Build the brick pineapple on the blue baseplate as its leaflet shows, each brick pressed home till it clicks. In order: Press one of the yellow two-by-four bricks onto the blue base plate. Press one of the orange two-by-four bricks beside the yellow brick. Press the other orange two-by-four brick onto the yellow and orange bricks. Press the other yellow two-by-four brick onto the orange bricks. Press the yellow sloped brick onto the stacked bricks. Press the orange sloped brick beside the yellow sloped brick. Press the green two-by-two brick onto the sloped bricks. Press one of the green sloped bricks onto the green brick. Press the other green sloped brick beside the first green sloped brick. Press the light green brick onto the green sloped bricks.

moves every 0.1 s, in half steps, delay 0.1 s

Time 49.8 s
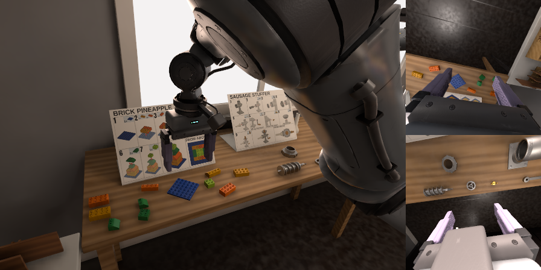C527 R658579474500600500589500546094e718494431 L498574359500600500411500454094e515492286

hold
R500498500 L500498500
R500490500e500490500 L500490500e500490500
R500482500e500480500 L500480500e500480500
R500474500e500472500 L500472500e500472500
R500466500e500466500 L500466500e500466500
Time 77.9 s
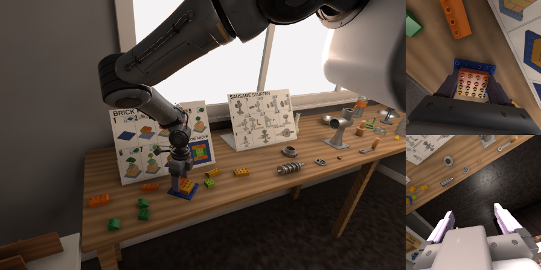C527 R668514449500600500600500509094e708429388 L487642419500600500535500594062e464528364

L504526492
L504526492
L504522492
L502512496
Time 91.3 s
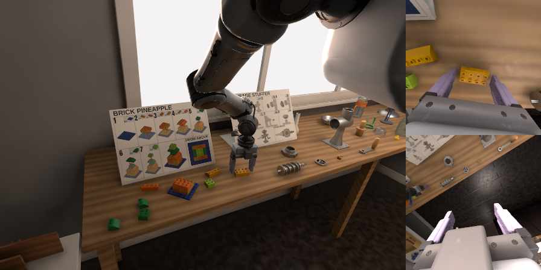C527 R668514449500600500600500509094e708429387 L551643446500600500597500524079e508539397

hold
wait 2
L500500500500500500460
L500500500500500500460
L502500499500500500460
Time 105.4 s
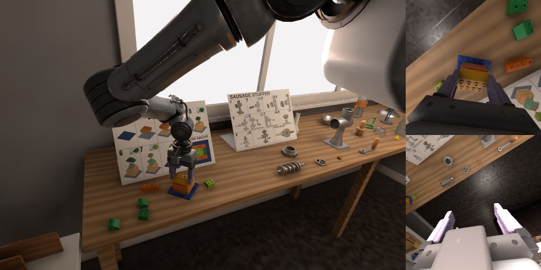C527 R668514449500600500600500509094e708429387 L489633414500600500406499535062e464533351

L505526491
L505524491
hold
L503512495
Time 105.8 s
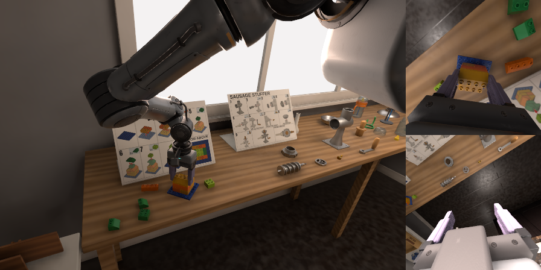C527 R668514450500600500600500509094e708429388 L489633414500600501406499535062e464534351

L500502497
L500500500
hold
hold
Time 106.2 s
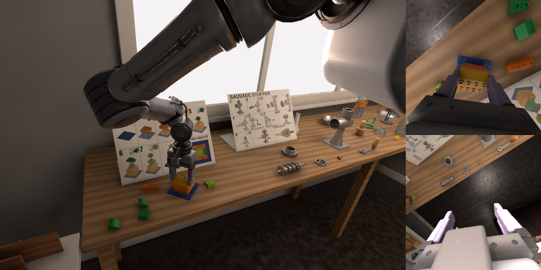C527 R668514449500600500600500509094e708429387 L489633414500600500406499535062e464534351

hold
L500500500500500500517
hold
hold
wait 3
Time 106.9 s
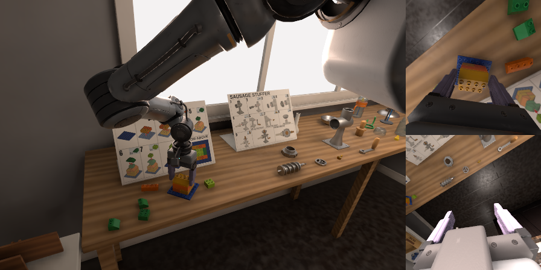C527 R668514449500600500600500509094e708429387 L489633414500600500406499535079e464534351

L500492500
L497474500499498498500
L483464501499492498500
L455470508500480500500
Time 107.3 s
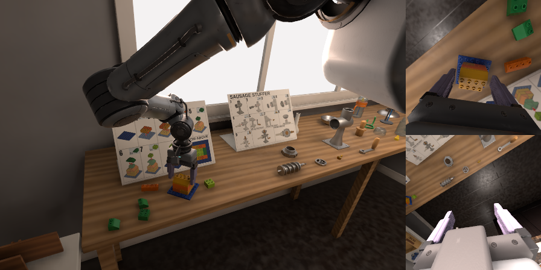C527 R668514449500600500600500509094e708429387 L489631414500600500406500534079e463532351

L433482510500470500500
L425494509500466500500
L425508509500464500500
L426520510500464500500
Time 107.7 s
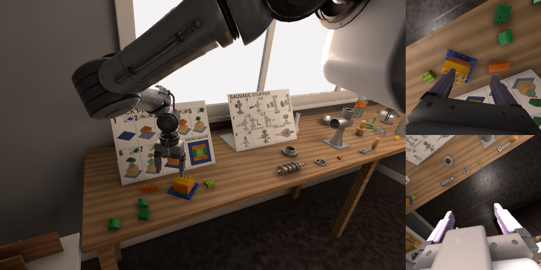C527 R668514449500600500600500509094e708429387 L476626416500600500401500515079e460528350

L435530508500470500500
L451540506500478500500
L467540506501484502500
L480530503501490502500
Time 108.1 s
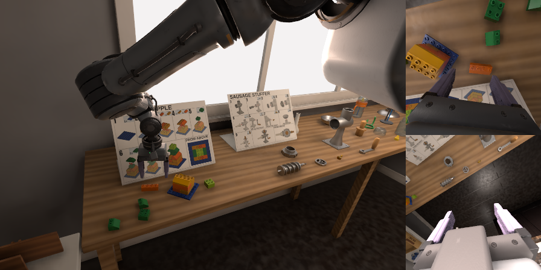C527 R668514449500600500600500509094e708429387 L462633418501600500400501491079e461530352

L487518500
L496510501500498500500
hold
L500500500
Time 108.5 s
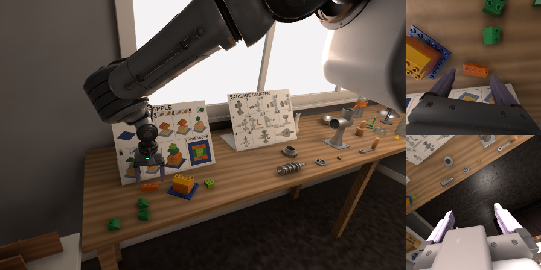C527 R668514449500600500600500509094e708429387 L459638418500600500401500486079e463532354

hold
hold
hold
L496506495
L493514491
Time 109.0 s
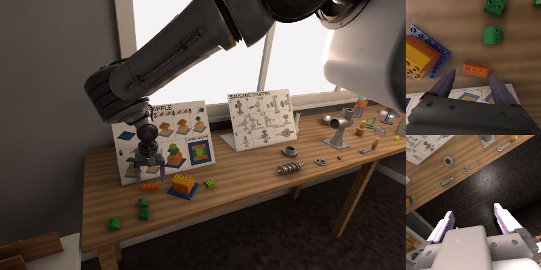C527 R668514449500600500600500509094e708429387 L459638418500600500401500486079e463532354

L494528492
L498536497
L503528500
L501514502
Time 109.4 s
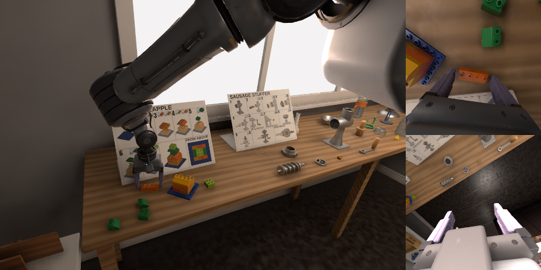C527 R668514449500600500600500509094e708429387 L458644417500600500401500486079e465534354

hold
hold
hold
L500500500500502500460
L500500500500502500460
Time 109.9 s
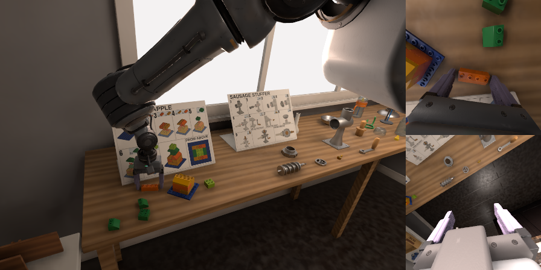C527 R668514449500600500600500509094e708429387 L458645417500600500401500487079e466535355

L500500500500500500460
hold
L500500500500500500460
L500500500500500500460
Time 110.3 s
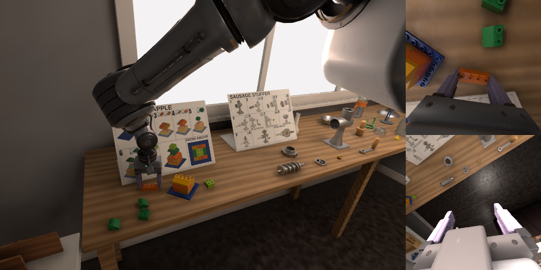C527 R668514449500600500600500509094e708429387 L458645417500600500401500487063e466535355

L500500500500500500490
L500500500500500500490
L500488500500500500490
L500468500
L514448502500506500500
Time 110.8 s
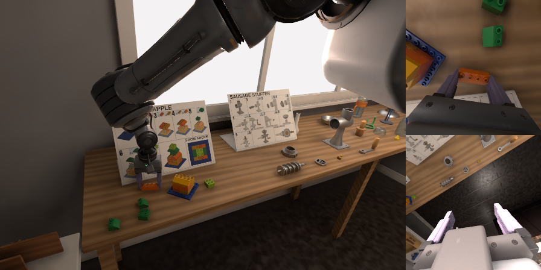C527 R668514449500600500600500509094e708429387 L458643417500600500401500487062e465534355

L538430506500516500500
L562428510498524501500e479472493
L576440511498530501500
L584464512499534498500
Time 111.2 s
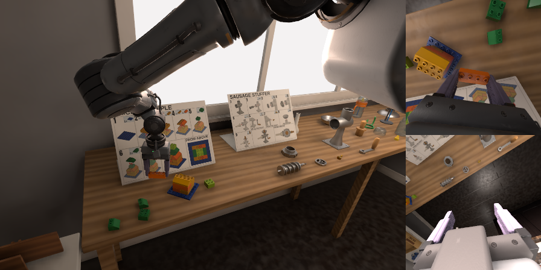C527 R668514449500600500600500509094e708429387 L468628419499600500400499501062e461529352

L587486513499536498500
L580496513500532500500
L567500510500526500500
L549502507499520498500
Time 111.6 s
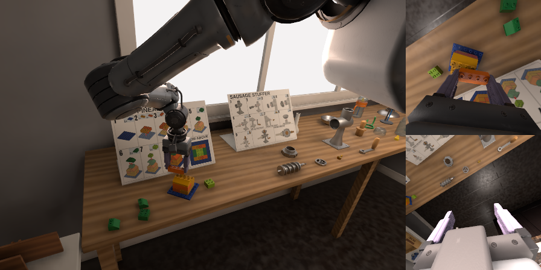C527 R668514449500600500600500509094e708429387 L486625421499600500403499526062e463531355

L532500505499514498500
L518500503500508500500
hold
hold
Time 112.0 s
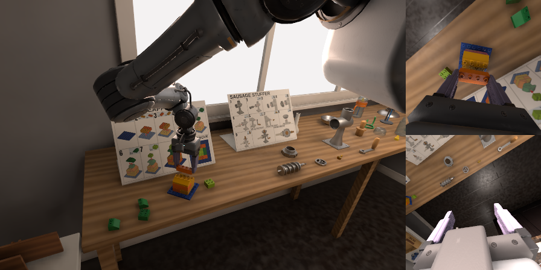C527 R668514449500600500600500509094e708429387 L492625422500600500406500535062e465533358

L500502500
hold
hold
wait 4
L500508500
